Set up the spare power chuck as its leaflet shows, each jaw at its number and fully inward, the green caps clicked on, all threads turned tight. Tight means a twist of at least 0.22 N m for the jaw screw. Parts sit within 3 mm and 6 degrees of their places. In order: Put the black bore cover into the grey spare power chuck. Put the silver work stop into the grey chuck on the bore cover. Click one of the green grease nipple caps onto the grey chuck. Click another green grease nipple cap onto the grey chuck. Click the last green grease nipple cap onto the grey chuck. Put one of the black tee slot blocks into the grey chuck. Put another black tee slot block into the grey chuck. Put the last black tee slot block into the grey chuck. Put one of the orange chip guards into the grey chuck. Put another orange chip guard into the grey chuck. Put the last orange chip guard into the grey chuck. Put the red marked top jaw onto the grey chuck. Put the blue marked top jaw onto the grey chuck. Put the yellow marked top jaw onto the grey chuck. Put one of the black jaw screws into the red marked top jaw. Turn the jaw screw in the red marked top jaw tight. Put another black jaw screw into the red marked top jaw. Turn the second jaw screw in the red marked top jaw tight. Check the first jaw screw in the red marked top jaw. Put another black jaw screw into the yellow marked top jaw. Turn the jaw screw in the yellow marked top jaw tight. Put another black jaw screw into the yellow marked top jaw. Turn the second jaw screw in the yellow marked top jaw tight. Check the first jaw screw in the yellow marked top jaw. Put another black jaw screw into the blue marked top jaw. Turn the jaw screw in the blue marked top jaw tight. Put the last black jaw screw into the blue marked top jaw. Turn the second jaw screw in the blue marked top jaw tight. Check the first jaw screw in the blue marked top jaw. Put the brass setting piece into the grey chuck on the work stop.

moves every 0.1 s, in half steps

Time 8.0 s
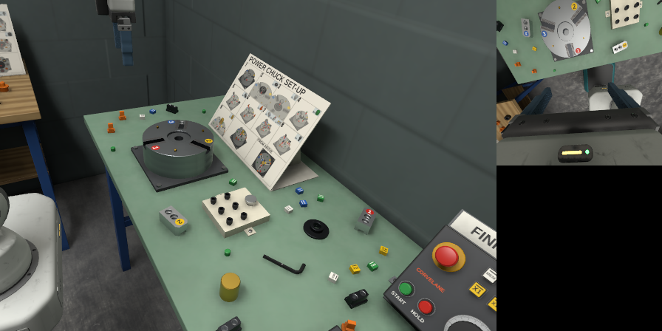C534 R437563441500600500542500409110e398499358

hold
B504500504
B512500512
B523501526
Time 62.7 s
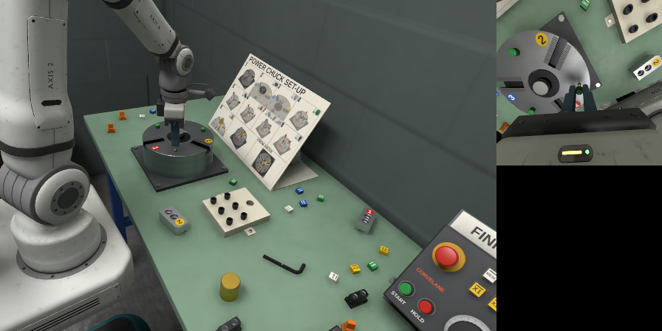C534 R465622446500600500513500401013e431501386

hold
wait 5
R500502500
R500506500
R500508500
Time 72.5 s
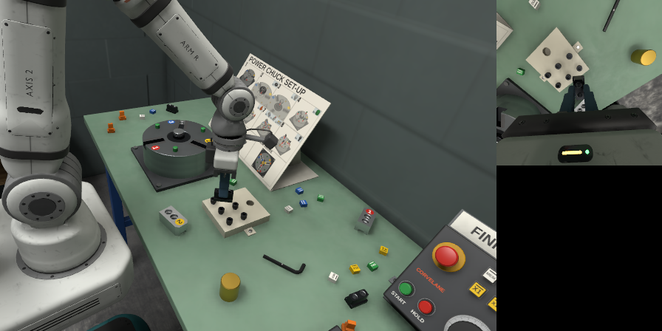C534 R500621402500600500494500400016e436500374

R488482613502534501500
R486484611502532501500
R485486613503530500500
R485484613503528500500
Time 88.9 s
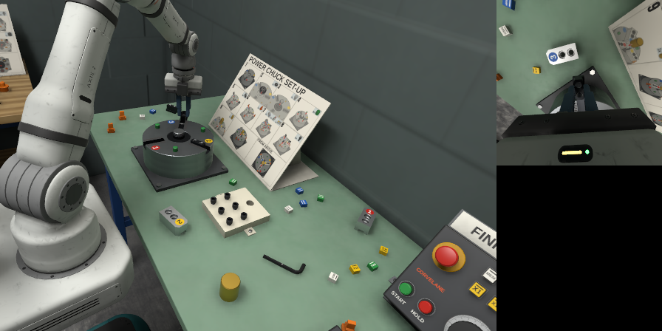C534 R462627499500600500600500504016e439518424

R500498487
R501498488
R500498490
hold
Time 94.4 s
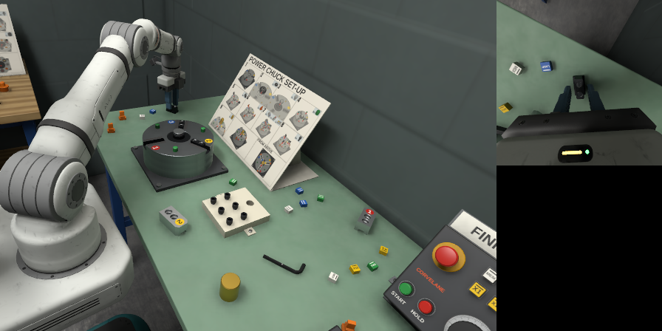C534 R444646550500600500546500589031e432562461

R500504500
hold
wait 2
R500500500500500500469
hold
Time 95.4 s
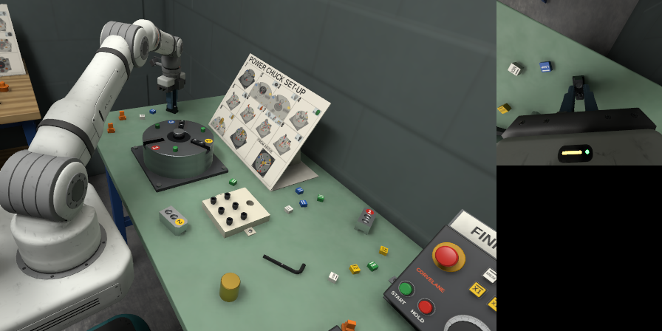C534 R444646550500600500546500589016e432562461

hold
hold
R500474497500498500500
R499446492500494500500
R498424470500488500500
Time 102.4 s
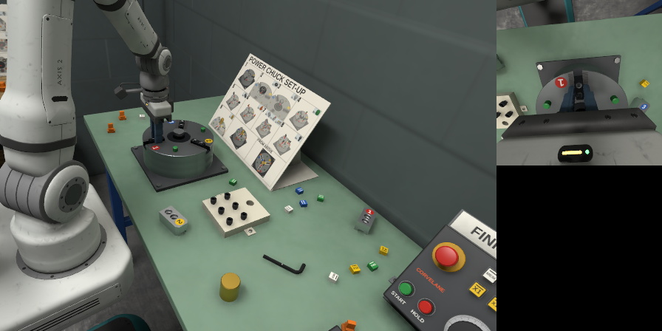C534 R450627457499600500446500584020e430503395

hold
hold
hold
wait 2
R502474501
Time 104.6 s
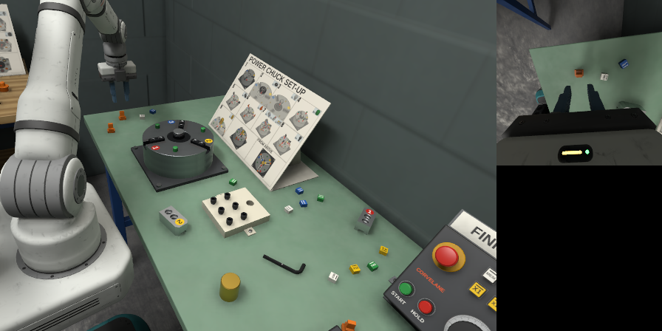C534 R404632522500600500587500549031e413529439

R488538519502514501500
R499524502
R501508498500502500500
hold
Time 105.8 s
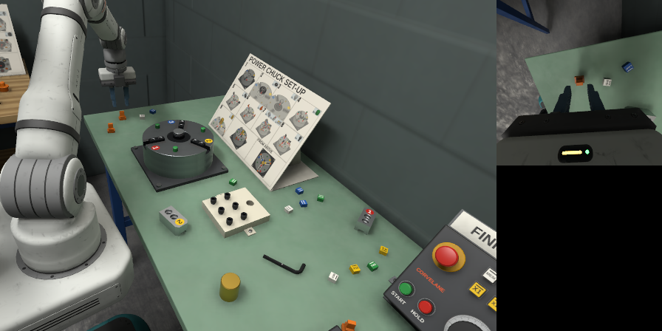C534 R403638523500600500589500546031e412533443

R500546500
R500538500
R500520500
R500506500
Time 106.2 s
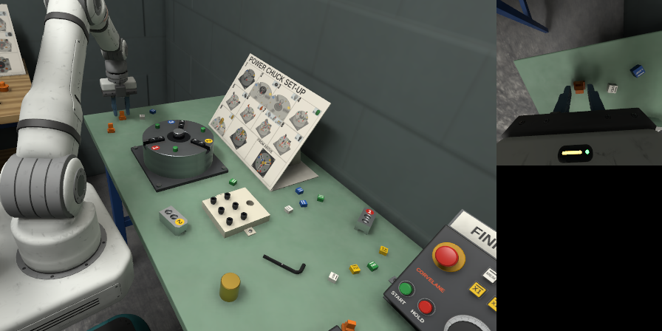C534 R403646524500600500589500546031e412537446

hold
hold
R500500500500498500469
hold
R500500500500500500500
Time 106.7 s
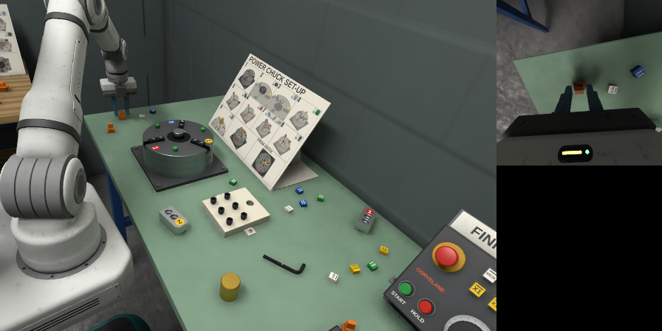C534 R403646523500600500589500546023e412537446

hold
hold
hold
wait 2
R501474498500502500500
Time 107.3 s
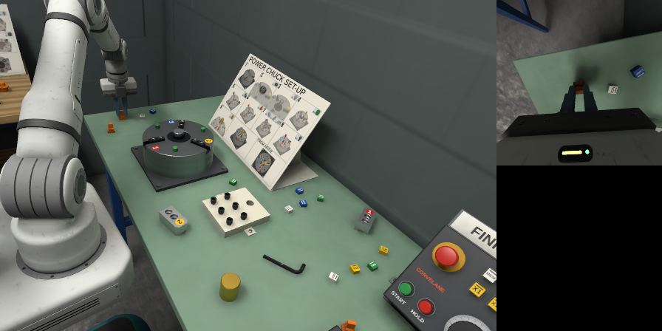C534 R403646524500600500589500546014e412537446

R508450496500504500500
R532438485500508500500
R559440473500512500500
R581450465500516500500
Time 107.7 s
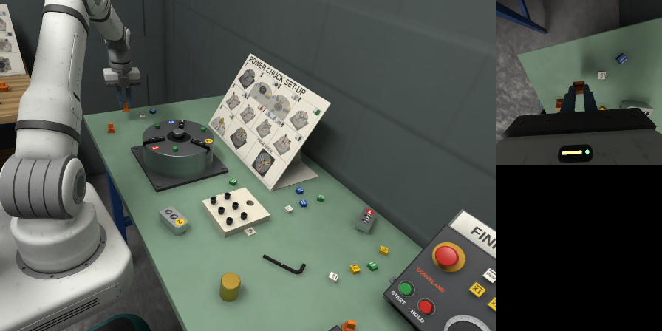C534 R410634521500600501591500541014e416529440

R589460461500518500500
R593466459498520499500
R595466457498520499500
R595464457500520500500
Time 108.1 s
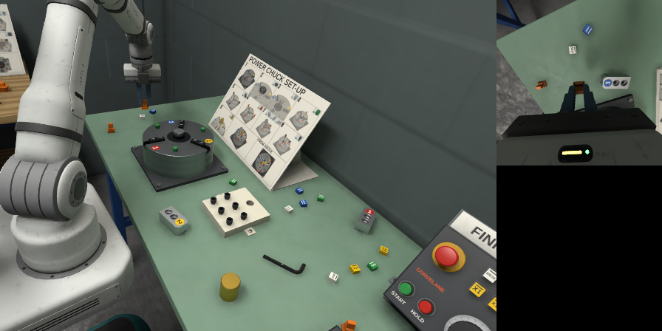C534 R430626511500600500596500527014e425521431

R593464459500522500500
R593466459498520499500
R592466460498518499500
R589468461498516499500
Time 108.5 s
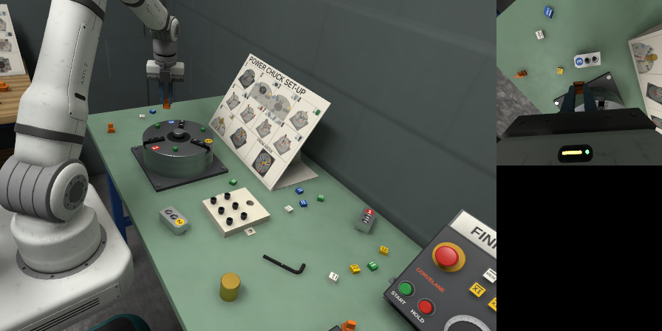C534 R450619503500600500599500512014e433516423

R580474463500514500500
R554498476500510500500
R527518488
R510520497
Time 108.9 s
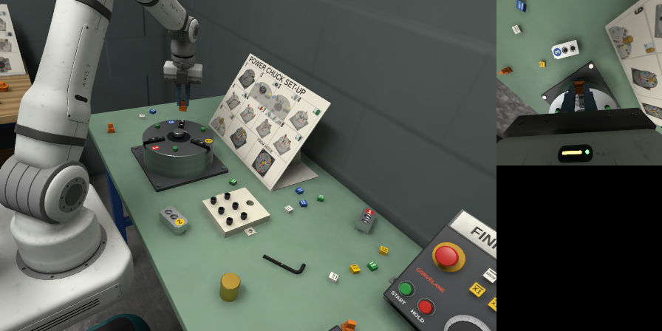C534 R462618497500600500600500505014e437515419

hold
R500500497
hold
hold
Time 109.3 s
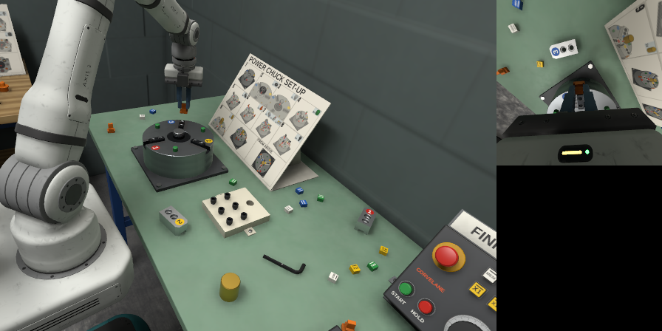C534 R463619497500600500600500505014e438515420

hold
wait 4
R499510502
R498524503
R498532503500502500500
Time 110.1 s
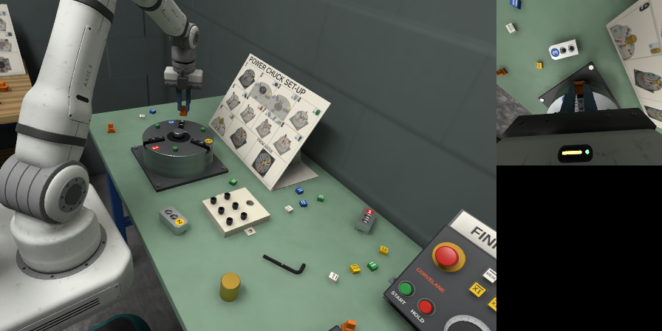C534 R462622497500600500600500505014e438515421

R500532500
R500524497
R500516497
R499508494
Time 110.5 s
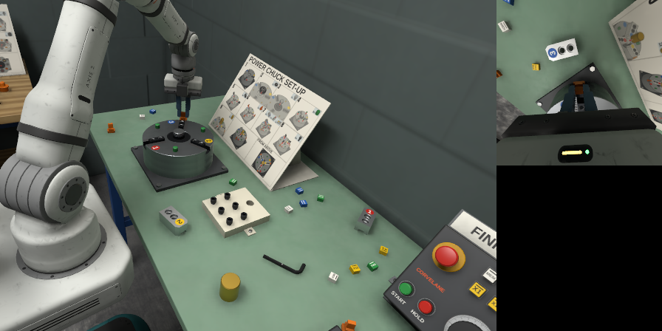C534 R462627497500600500600500504014e438517423

R500504490
R501500488
R501500488
R501500488
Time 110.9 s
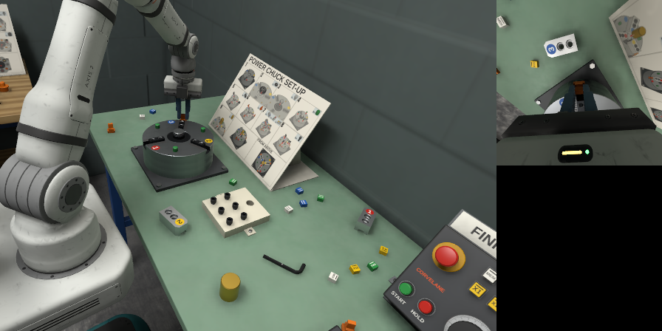C534 R463627494500600500600500504014e438516422

R500500490
R499498494
R500500497
hold
hold
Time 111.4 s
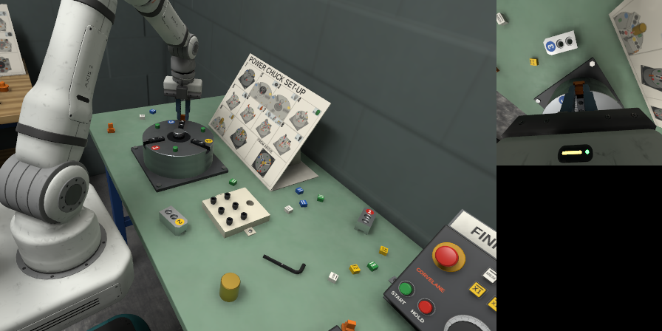C534 R463627493500600500600500504014e438516421

R501500493
R501500486
R500500487
hold
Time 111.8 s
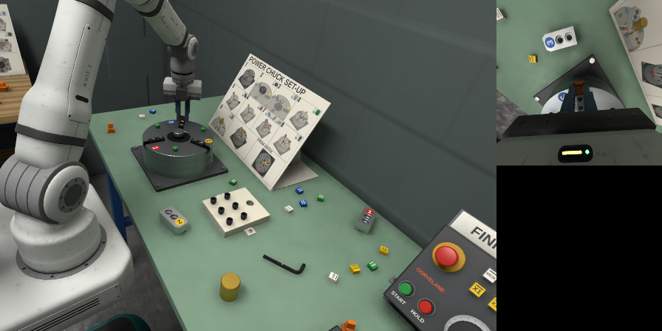C534 R463627491500600500600500504014e438515419

R500500500
hold
R500500500500500500512
hold
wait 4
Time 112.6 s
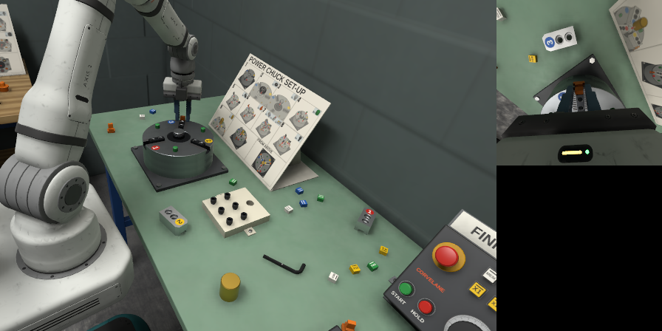C534 R463627491500600500600500504026e438515419

hold
hold
R500470500
R492446501500498500504
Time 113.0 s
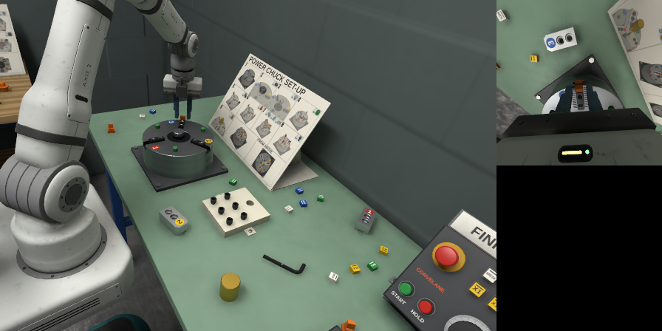C534 R463623491500600500600500504026e438514418

R454458504500494500500
R413488511500488500500
R391510516500486500500
R385520517500484500500
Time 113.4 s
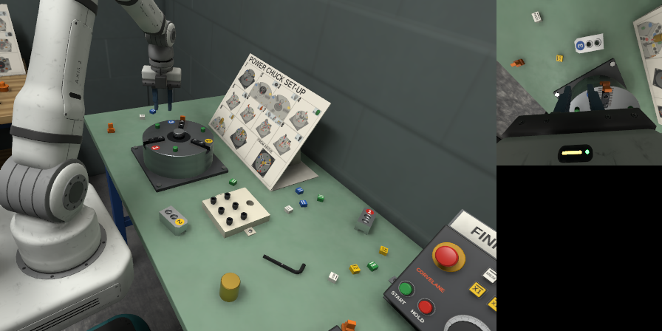C534 R444621494500600500599500513030e431512417

R384524516500480500500
R384524516500480500500
R384524516499480502500
R384524516500482503500
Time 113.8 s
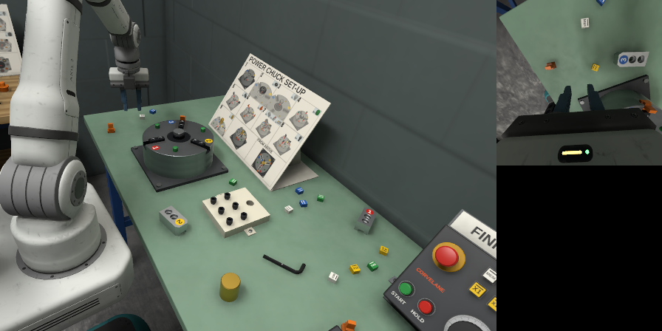C534 R419626497500600500596500528030e421514421

R389526515502484501500
R400528514502486501500
R438538507499492502500
R475544503499496502500
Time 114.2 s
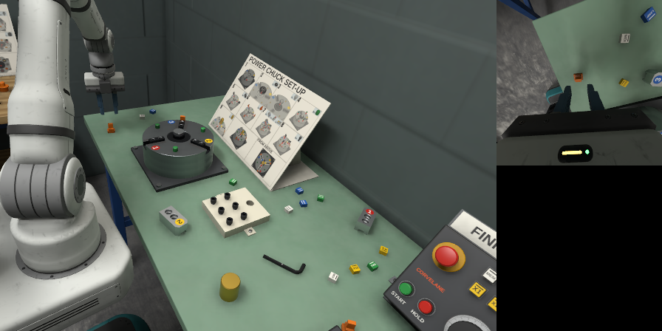C534 R401634500500600499593500536030e412518426

R496528502
R500508500
hold
hold
hold
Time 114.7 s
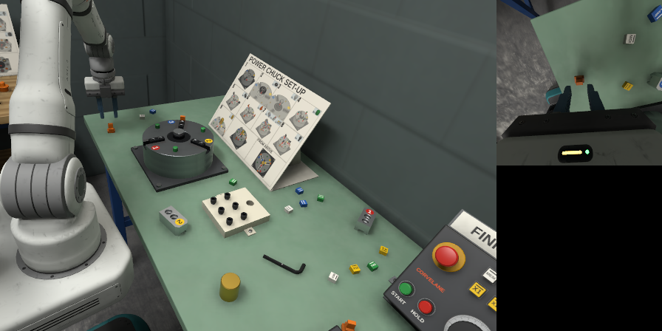C534 R401636500500600500593500536030e412519428

hold
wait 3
R500516500
R500530500501498498500
R500534500
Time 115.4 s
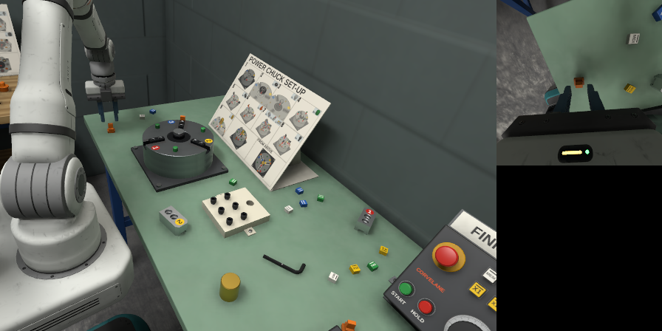C534 R401640500500600500593500537030e411521430

R498530499
R500526497
R500522500
hold
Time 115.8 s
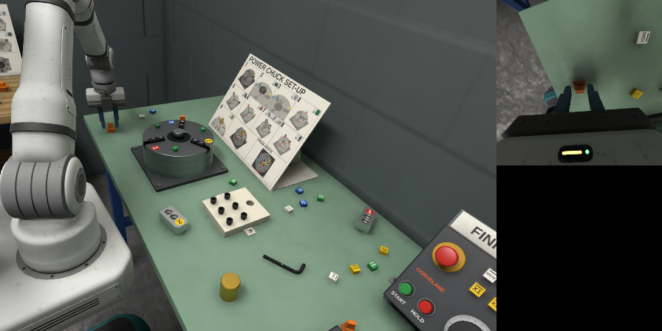C534 R401646500500600500593499537030e411523433

hold
R500500500
hold
R500500500500500500470
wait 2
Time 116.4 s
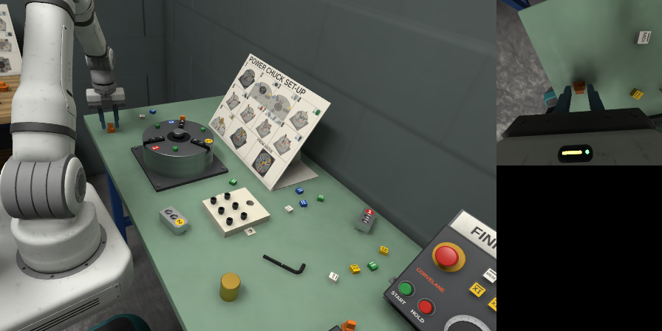C534 R401646500500600500593499537030e411523433

hold
hold
hold
hold
hold
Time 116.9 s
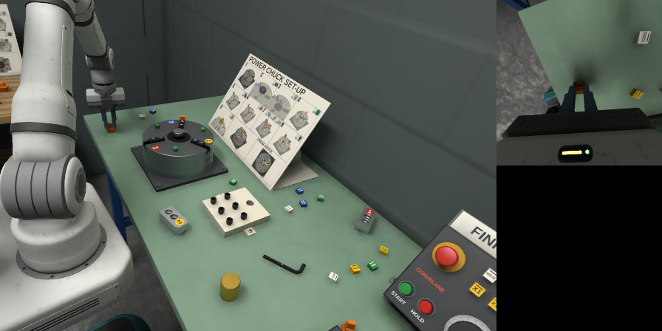C534 R401646500500600500593499537014e411523433

R502472497500492500500
R509444489500482500500
R527432463500460500500
R548436436500438500500
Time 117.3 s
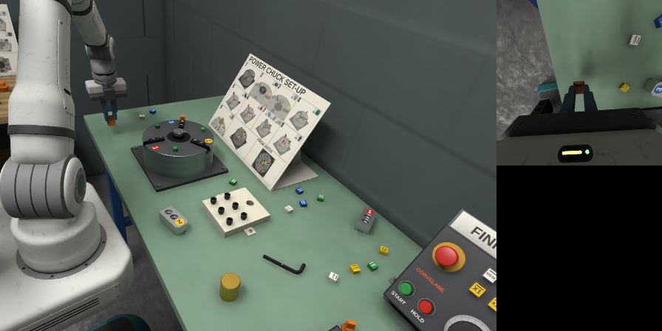C534 R405635494500600501582499557014e413517426

R560446420498422499500
R565454411498410499500
R566460409498402499500
R567458408498400499500
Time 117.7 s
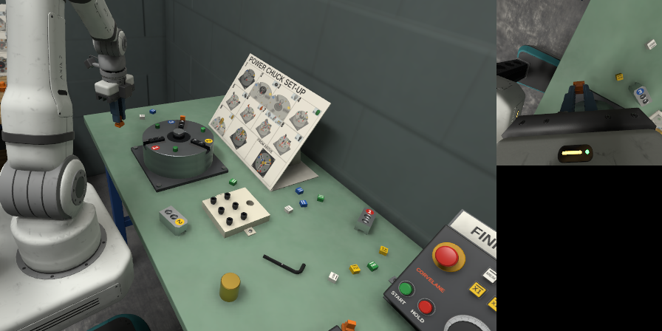C534 R419625475500600501528499596014e420507407

R569458409498402499500
R569460409498406499500
R565462411498416499500
R560466417498430499500
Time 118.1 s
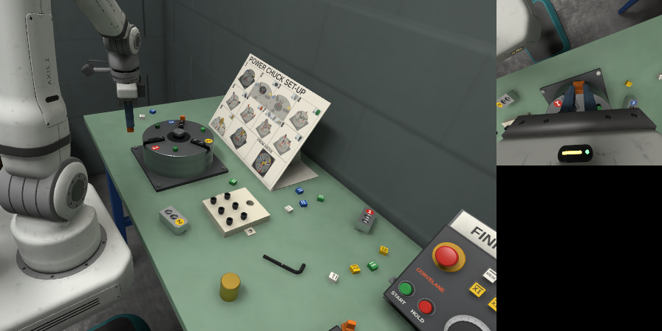C534 R433616456499600500463499593014e423501386

R543490442500452497500
R526516467498472499500
R511518489498488499500
hold
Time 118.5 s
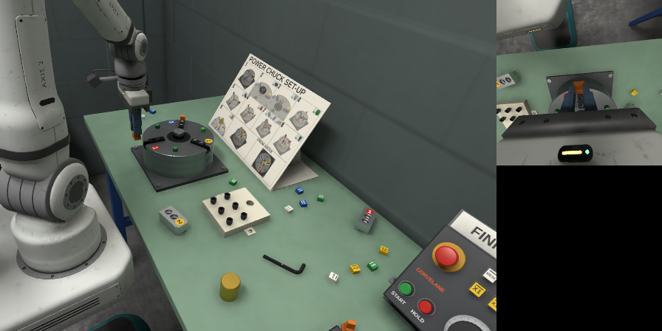C534 R438618449500600500446500584014e423500379

hold
R500500500500500500500
hold
hold
hold
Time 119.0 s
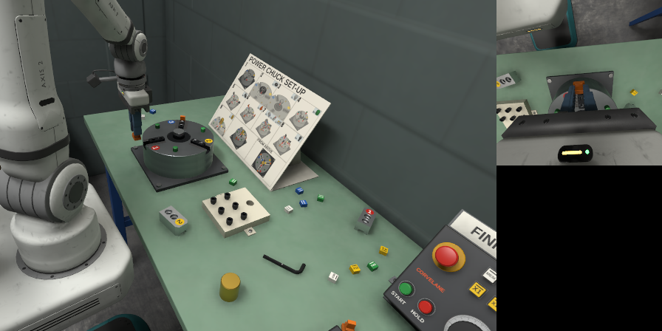C534 R438618449500600500446500584014e423500379

hold
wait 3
R500512500
R500526500
R500534500
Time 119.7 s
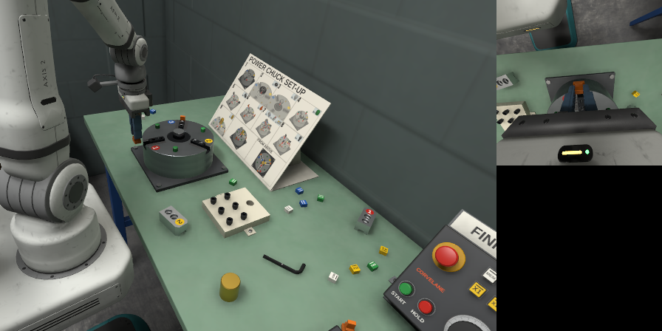C534 R438621449500600500446500584014e424500382

R501534498
R501528498
R503518502
R505510504
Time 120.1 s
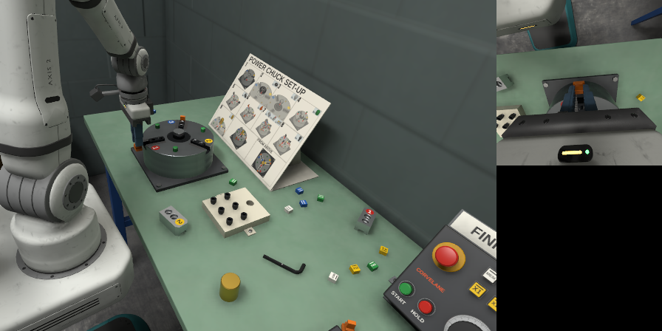C534 R438627449500600500446500584014e425501386

R508504506
R511500506
R511500506
R509500505
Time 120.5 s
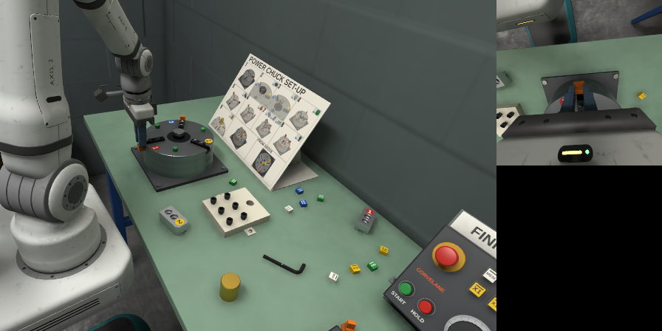C534 R440627451500600500446500584014e426501388

R506500505
R506500505
hold
hold
R500500500
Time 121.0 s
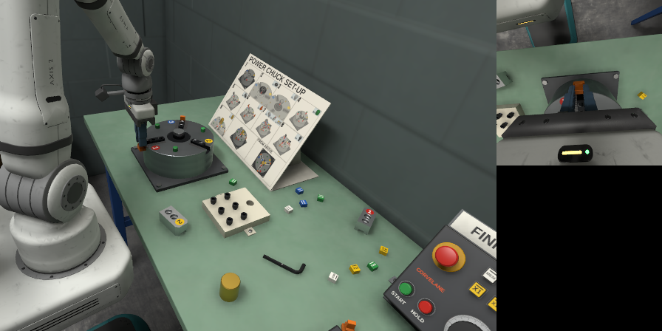C534 R440627451499600499447500585014e426501389

R492498497
hold
R498500499
R506500502
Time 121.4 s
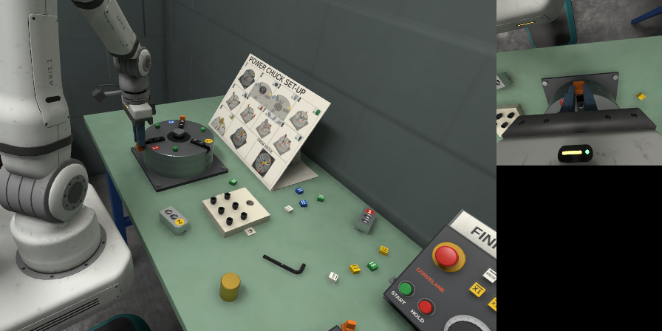C534 R439627450500600500446500584014e425501388

R506500505
R506500505
R506500505
hold
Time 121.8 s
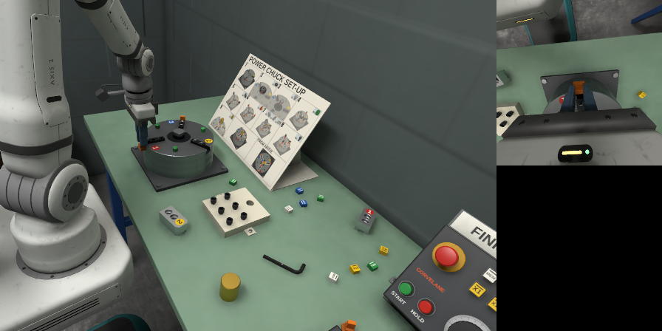C534 R441627451500600500446500584014e426501389

hold
hold
R508500503
R514500508
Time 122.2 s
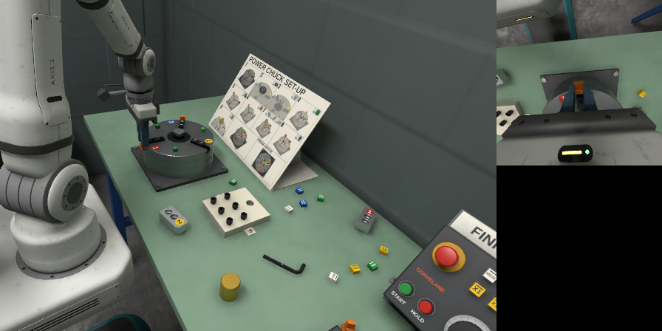C534 R442627452500600500446500584014e426501389

hold
R503500502
hold
hold
R500500500500500500512
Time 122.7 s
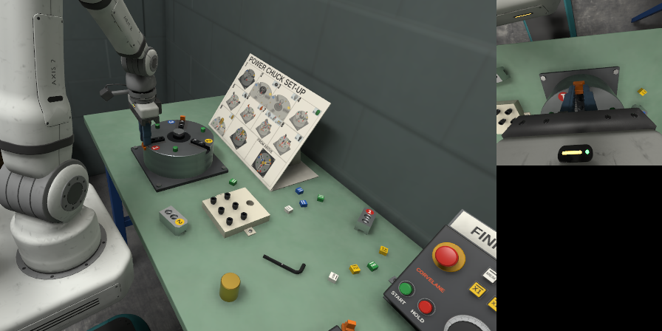C534 R443627452500600500446500584014e427502390

hold
hold
hold
hold
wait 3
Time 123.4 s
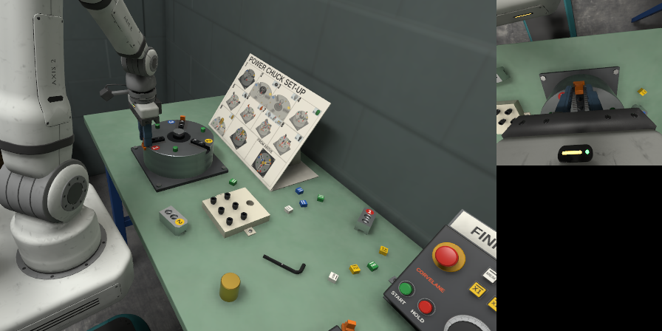C534 R443627452500600500446500584026e427502390

R501470498
R508446493500504500504
R537454466500514500500
R568480439500524500500
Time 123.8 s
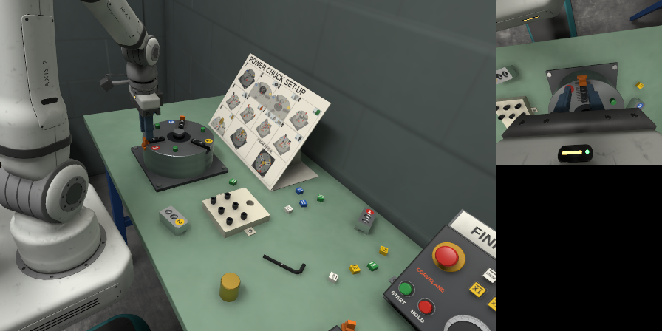C534 R446619449500600500450500587030e425500382

R585498424500532500500
R589506419500538500500
R590510418498540499500
R591510416498544499500
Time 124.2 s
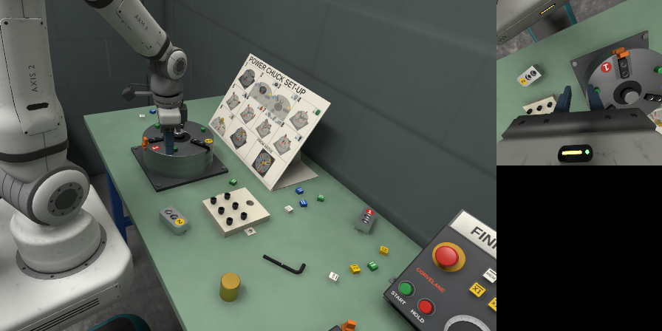C534 R465620433499600501475499597030e426499375

R591510416498548499500
R591510416498550499500
R591510416498552499500
R591510416498554499500
